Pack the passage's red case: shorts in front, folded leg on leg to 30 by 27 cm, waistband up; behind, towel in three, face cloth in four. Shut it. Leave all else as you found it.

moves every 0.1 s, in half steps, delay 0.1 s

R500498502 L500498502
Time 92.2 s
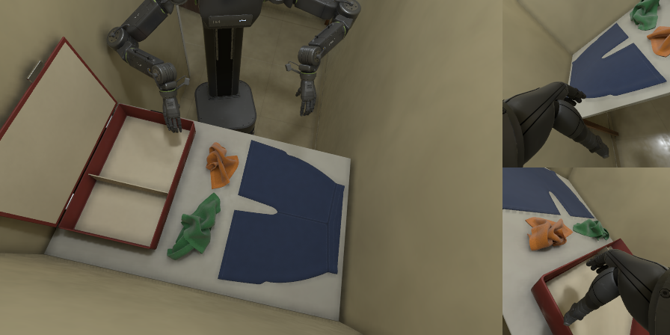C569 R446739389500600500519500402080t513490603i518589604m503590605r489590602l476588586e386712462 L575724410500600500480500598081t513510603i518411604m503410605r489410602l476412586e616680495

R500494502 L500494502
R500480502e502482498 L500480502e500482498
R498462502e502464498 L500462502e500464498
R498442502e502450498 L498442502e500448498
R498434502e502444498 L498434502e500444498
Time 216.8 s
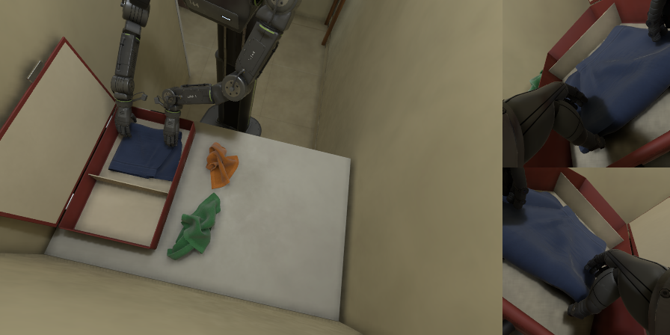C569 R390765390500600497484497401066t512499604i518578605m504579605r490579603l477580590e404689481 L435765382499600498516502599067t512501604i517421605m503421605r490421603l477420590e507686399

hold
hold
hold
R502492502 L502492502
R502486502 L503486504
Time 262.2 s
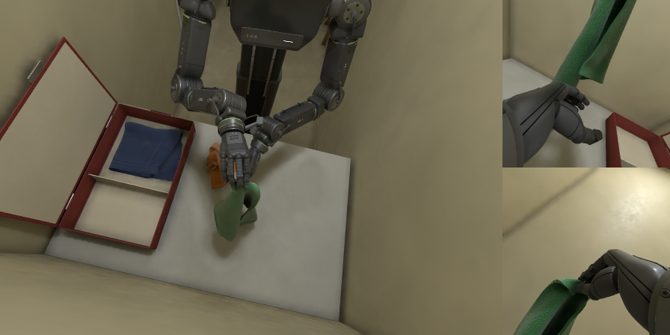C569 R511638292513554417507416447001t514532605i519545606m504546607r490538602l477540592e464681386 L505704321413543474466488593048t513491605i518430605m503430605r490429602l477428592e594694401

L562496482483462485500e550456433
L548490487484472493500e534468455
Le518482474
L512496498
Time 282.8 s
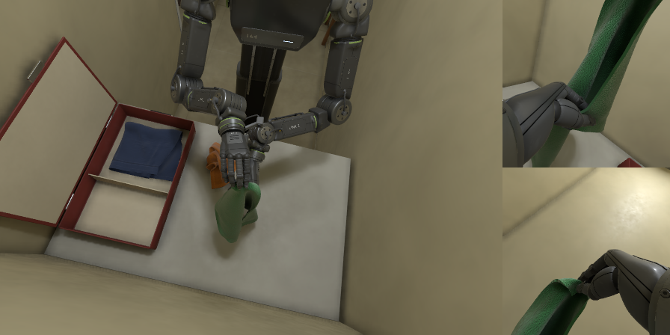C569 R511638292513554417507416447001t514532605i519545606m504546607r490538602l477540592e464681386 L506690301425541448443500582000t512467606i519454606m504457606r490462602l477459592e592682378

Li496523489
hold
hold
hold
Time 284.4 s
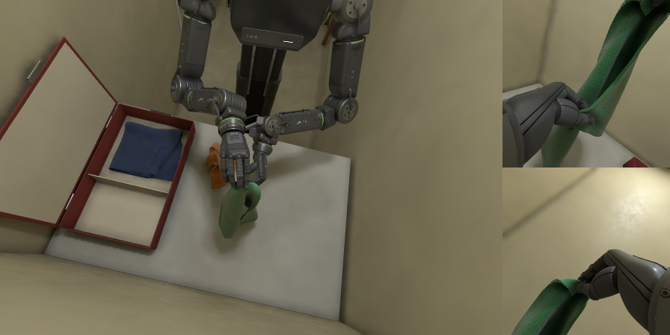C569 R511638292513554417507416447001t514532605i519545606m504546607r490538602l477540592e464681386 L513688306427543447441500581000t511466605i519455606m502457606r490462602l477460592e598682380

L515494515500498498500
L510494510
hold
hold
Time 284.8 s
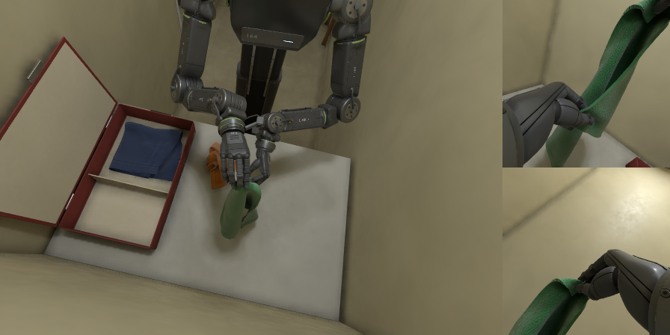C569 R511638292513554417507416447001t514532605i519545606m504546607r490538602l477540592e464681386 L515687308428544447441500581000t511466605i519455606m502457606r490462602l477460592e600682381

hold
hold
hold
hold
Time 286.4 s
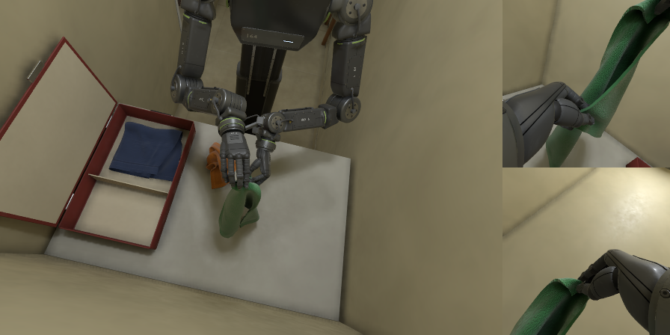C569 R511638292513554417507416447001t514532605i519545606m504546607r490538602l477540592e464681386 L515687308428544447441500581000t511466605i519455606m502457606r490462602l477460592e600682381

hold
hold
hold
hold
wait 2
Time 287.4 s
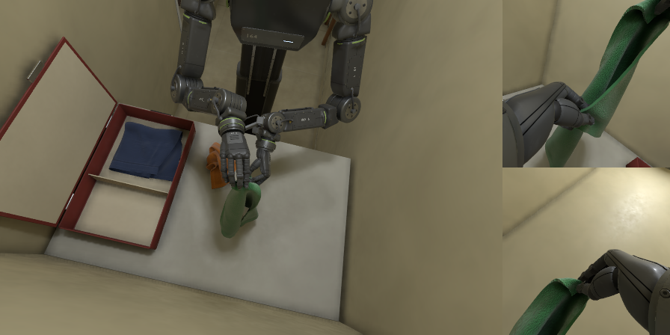C569 R511638292513554417507416447001t514532605i519545606m504546607r490538602l477540592e464681386 L515687308428544447441500581000t511466605i519455606m502457606r490462602l477460592e600682381

hold
hold
hold
hold
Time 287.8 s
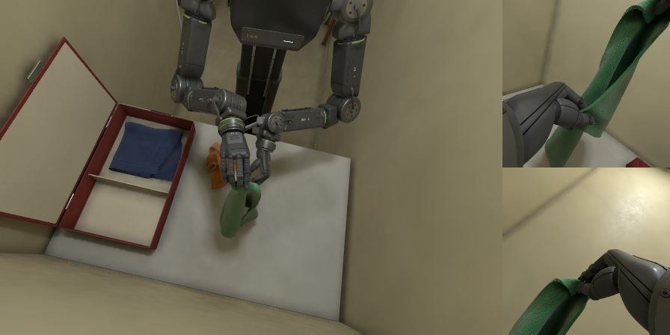C569 R511638292513554417507416447001t514532605i519545606m504546607r490538602l477540592e464681386 L515687308428544447441500581000t511466605i519455606m502457606r490462602l477460592e600682381

hold
hold
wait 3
Re489494494
Re459476485
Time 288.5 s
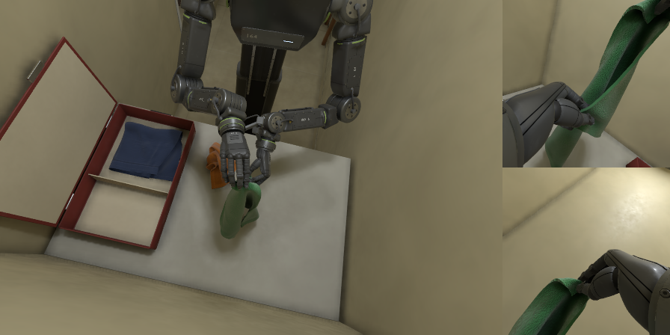C569 R511638292513554417507416447001t514532605i519545606m504546607r490538602l477540592e464681386 L515687308428544447441500581000t511466605i519455606m502457606r490462602l477460592e600682381

Re428454475
Re410432468
R498500502e406418465
Re412410466
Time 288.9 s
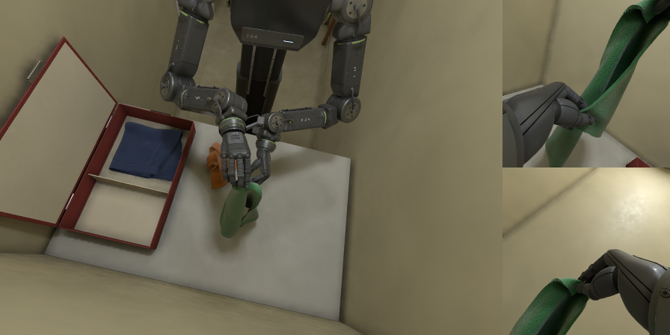C569 R511638292513553416507415447001t514532605i519545606m504546607r490538602l477540592e455675383 L515687308428544447441500581000t511466605i519455606m502457606r490462602l477460592e600682381

Re429418471
hold
R498498502
hold
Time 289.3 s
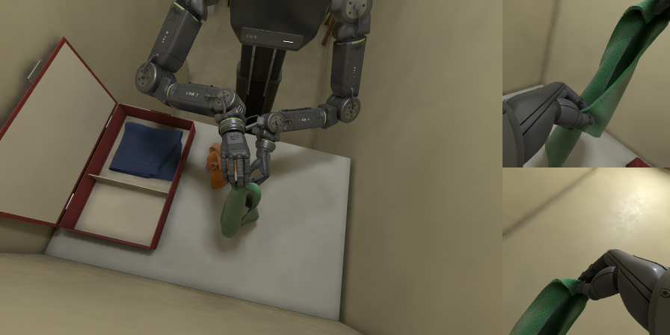C569 R511638292512553416507415447001t514532605i519545606m504546607r490538602l477540592e443663378 L515687308428544447441500581000t511466605i519455606m502457606r490462602l477460592e600682381

hold
hold
hold
hold
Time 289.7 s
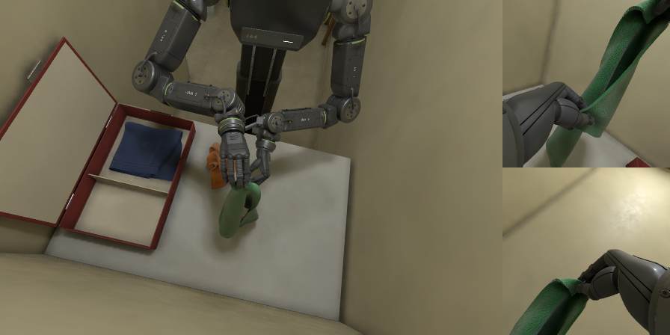C569 R511638292513553416507415447001t514532605i519545606m504546607r490538602l477540592e442662378 L515687308428544447441500581000t511466605i519455606m502457606r490462602l477460592e600682381

hold
hold
hold
hold
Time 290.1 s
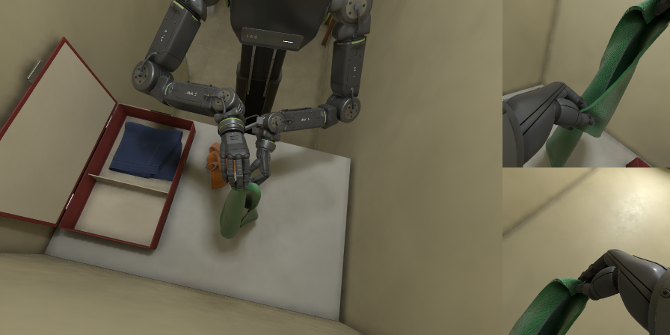C569 R511638292513553416507415447001t514532605i519545606m504546607r490538602l477540592e442662378 L515687308428544447441500581000t511466605i519455606m502457606r490462602l477460592e600682381

hold
hold
hold
R497500505499502496500 L509496504
R493500507498504490500 L517494505500500498500
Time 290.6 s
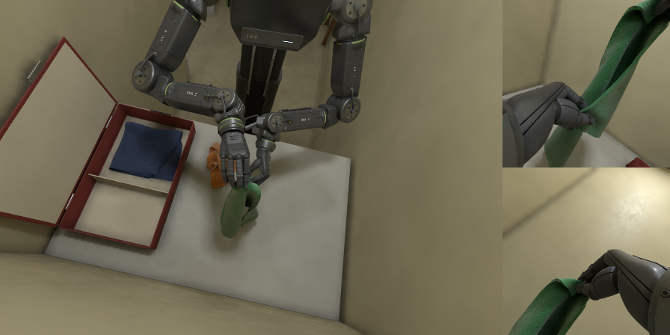C569 R511638292513553416507415447001t514532605i519545606m504546607r490538602l477540592e442662378 L515687308428544447441500581000t511466605i519455606m502457606r490462602l477460592e600682381

R492500510499506486500 L525490505500498498500
R490500510499508482500 L530490507
R488502510498508480500 L532488508498498498500
R486504511498510478500 L534486508
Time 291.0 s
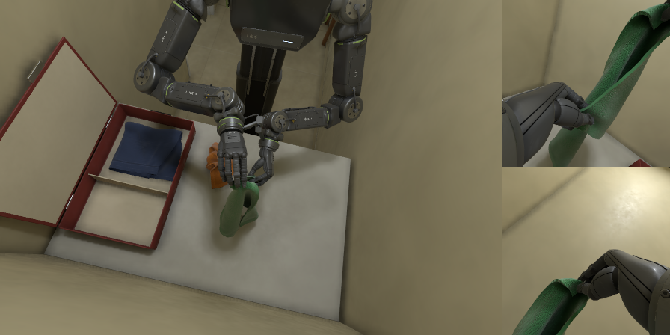C569 R509638293514552416500415447001t514532605i519545606m504546607r490538602l477540592e443664379 L519686308428544446440501580000t511465605i519455606m502457606r490462602l477460592e603682382

R486502511498510478500 L534484506497500496500e531488500
R486504511499510476500 L536482505e532484498
R484504511499512474500 L535480503499498496500e532484498
R484506513499512474500 L537480503499498496500e531486500
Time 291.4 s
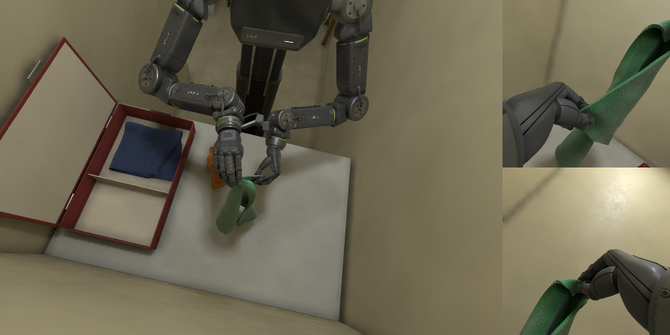C569 R507639294516550415487415448001t513532605i519545606m504546607r490538602l477540592e444668382 L524684309429545445440502580000t511465605i519455606m502457606r490462602l477460592e608680382

R482506514499514472500 L537478503497498496500e529486501
R482506514499514472500 L535476503497498496500
R482506514498514470500 L533474504497498496500
R480506514498514470500e517524515 L531472504
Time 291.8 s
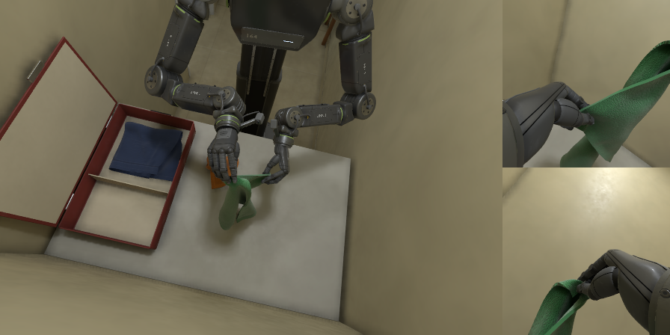C569 R504640296517547413470419450001t513532605i519545606m504546607r490538602l477540592e447673385 L530680309431546444439504579000t511465605i519455606m502457606r490462602l477460592e613678382

R482508514498514468500e519524515 L527470503497498496500
R480508514498514468500 L525470501497498496500
R481508516498514468500 L520468500497498496500
R481510516498512470500 L518468501495498497500
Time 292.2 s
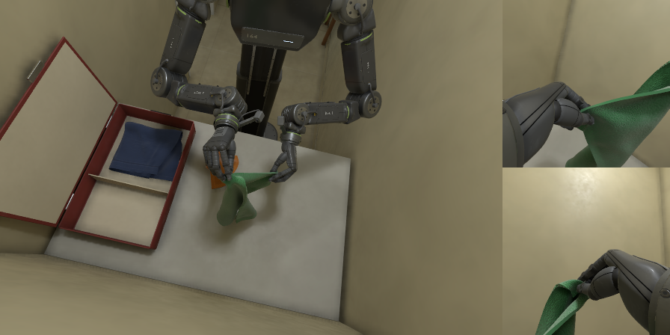C569 R501641298519543412453425454001t513532605i519545606m504546607r490538602l477540592e450677387 L535676309432546443438506579000t511465605i519455606m502457606r490462602l477460592e617676382

R481510516496510470500 L516466499493500497500
R481510516497510472500 L514466499491500498500
R483510516497508472500 L514464497491500498500
R482510514495508472500 L511462496489500498500e510484490
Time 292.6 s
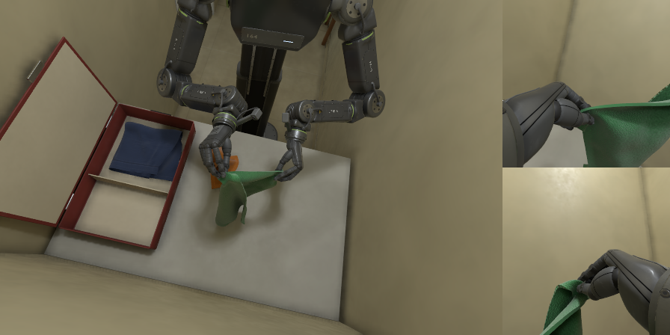C569 R498643300520538410438434458001t513532605i519545606m504546607r490538602l477540592e453681391 L538671309433546441438510578000t511465605i519455606m502456606r490462602l477460592e619674382

R482512514495506472500 L509462496489500498500
R482512514495506474500 L509462494489500498500
R485512515495506474500e508514519 L507462495491500498500
R485512515496508476500 L507460493492500500500
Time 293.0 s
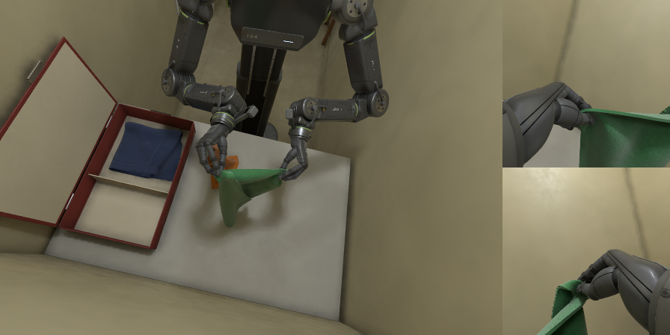C569 R495645301522533408427443462001t513532604i519545606m504546607r490538602l477540592e455684395 L539665308434543439438515577000t510465605i519455606m502456606r490462602l477460592e620672380

R484512513496508476500 L505460493492500500500
R486512513496506478500 L505460493492500500500
R486512513496506478500 L503462493492500500500
R488510512498504480500 L503464493492500500500
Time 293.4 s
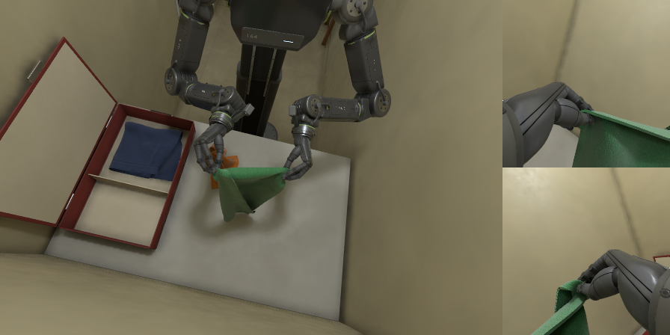C569 R493647303523528407419452466000t513532604i519545606m504546607r490538602l477540592e457687398 L540659306434541437439518577000t510465605i519455606m502456606r490462602l477460592e621670379

R488510512498504480500 L501466494494500499500e499484486
R490508510497504482500 L501468494494500499500e499484484
R490510510497504484500 L499470494494500499500
R492508510497504486500 L499472494494500499500
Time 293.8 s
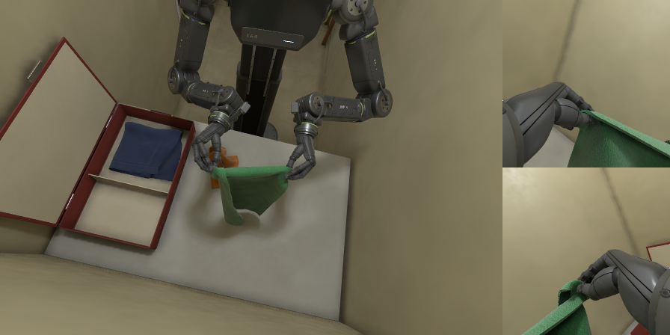C569 R491648305524524406414460468000t512532604i519545606m504546607r490538602l477540592e458689401 L541654305434539436439521576000t510465605i519455606m502456606r490462602l477460592e621668377

R493504507498504490500 L499480496
hold
hold
hold
